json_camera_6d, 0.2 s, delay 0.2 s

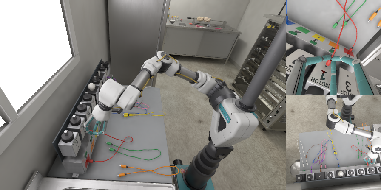R -248 188 716, -44 70 57, -8 60 -80, 3, tips 0 -16 199, 2 -1 199, -5 3 200. Base. Camera 781, 9 -78 -61
{"arm": {"position": [-0.248, 0.188, 0.716], "rotation": [0.893, 0.397, 0.211, -0.078, 0.599, -0.797], "gripper": 0.003, "thumb": [0.000, -0.016, 0.199], "index": [0.002, -0.001, 0.199], "middle": [-0.005, 0.003, 0.200]}, "base": [0.000, 0.000, 0.000]}

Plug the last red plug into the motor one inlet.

{"arm": {"position": [-0.262, 0.186, 0.714], "rotation": [0.892, 0.399, 0.214, -0.077, 0.599, -0.797], "gripper": 0.013, "thumb": [0.000, -0.003, 0.195], "index": [-0.016, -0.009, 0.191], "middle": [0.015, -0.009, 0.190]}, "base": [0.000, 0.000, 0.000]}
